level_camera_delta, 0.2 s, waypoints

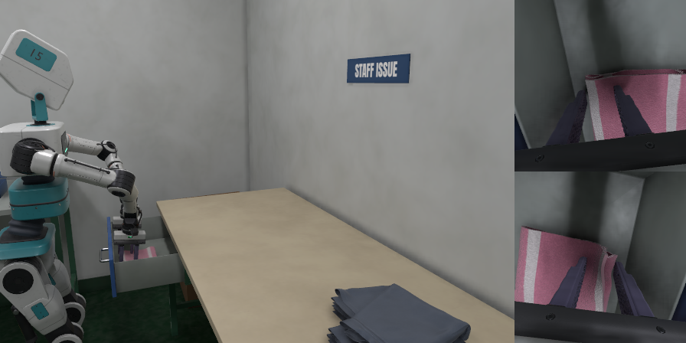R -573 793 1709, -12 99 -4, -93 -12 -34, 44. L -643 793 1906, -12 99 -4, 93 13 34, 44. Base. Camera 1441, 0 21 98, 100 2 0

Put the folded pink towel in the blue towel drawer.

R498501499500500500500 L498500499500500500500 B500500500
